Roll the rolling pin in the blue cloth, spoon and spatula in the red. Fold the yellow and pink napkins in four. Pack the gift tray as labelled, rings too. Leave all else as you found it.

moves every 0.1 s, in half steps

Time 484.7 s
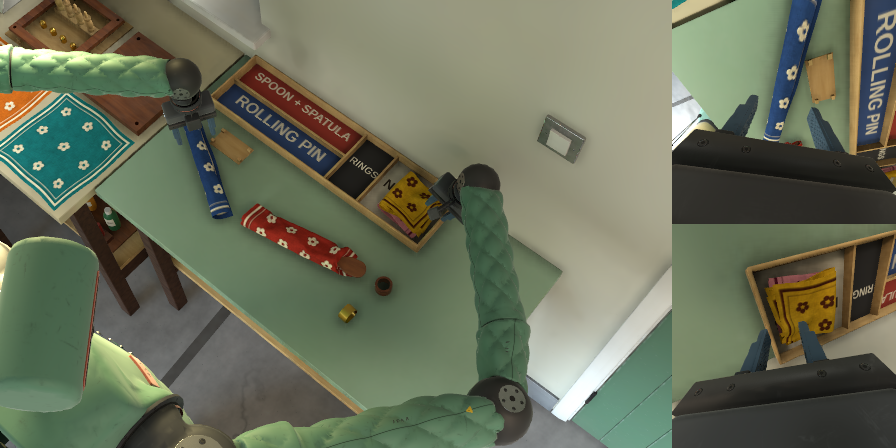C562 R561934486472593523428464560040e572865347 L420925530501600499594500535070e298840507

R507484488492500492500
R502492494496500496500
hold
hold
R495494490496504498503 L500498498
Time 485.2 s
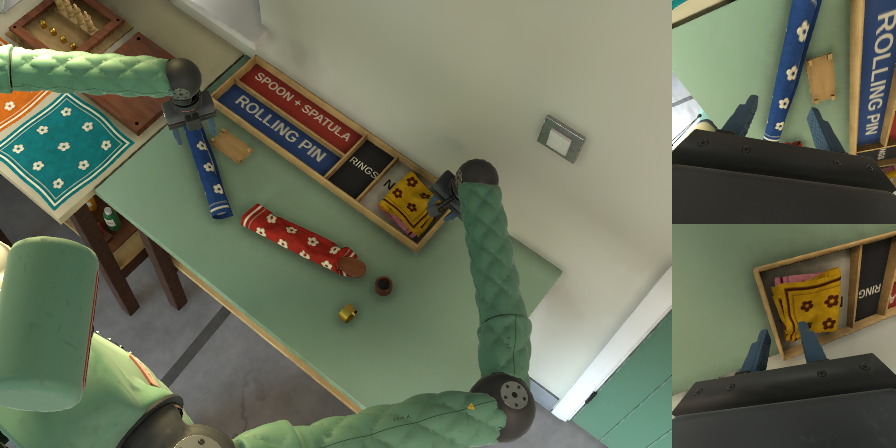C562 R562933485476595520427469561040e572862347 L420925530501600499594500535070e298840507

R487492479494508496506 L500500498
R478488467492510494500 L500502496
R470488456490510491503e506488492 L500504496
R465488452490510491500e507486490 L500506498
R463488446488512493503e507488484 L500508498
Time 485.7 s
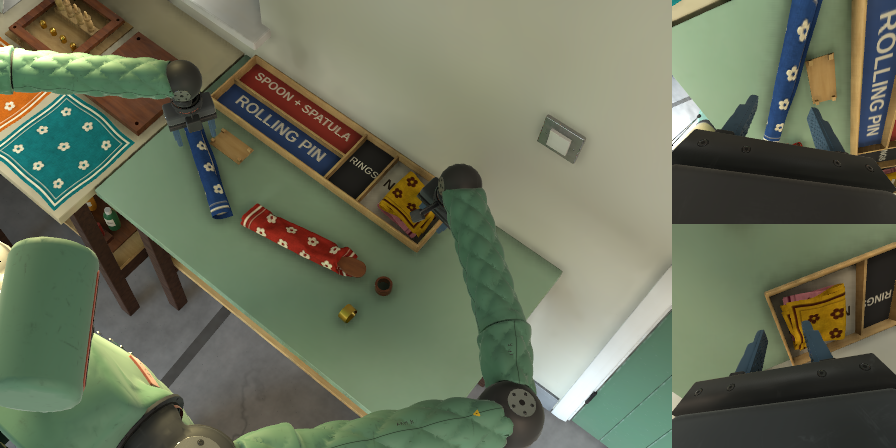C562 R556931476484598514431479569049e575859342 L420926530501600499594499535070e299841507

R461490448488512493500 L500510496
R463492450490512493500 L500512496
R461496452492512494500 L500512498
R461502452492514496500 L500510498502500500497
R459508452492514496500 L500510498
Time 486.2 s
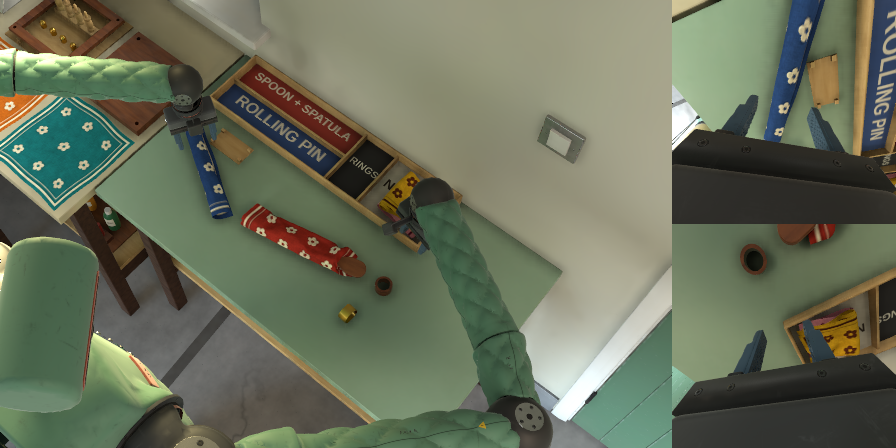C562 R545930462491599507439489579052e577857335 L420930530501600500594500535069e299842507

R457512450494514496504e501506490 L500510496
R457514450494514496500e500504492 L500510496
R457516452494516496505 L500508498
R460516456494516496500 L500506498
R466514462494514496500 L500506498
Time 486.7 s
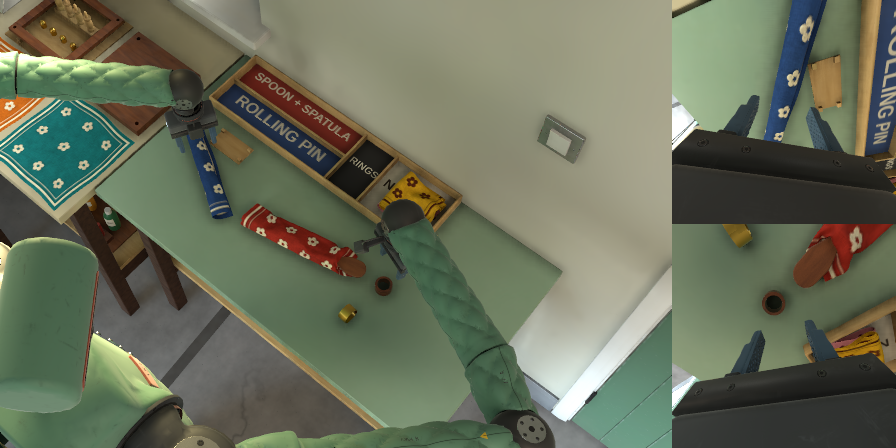C562 R533934450497600503451496587057e577859330 L420934530501600500594499535067e300843507

R477510473494510496500
R485506481496510496500 L500500498
hold
R496498496
hold
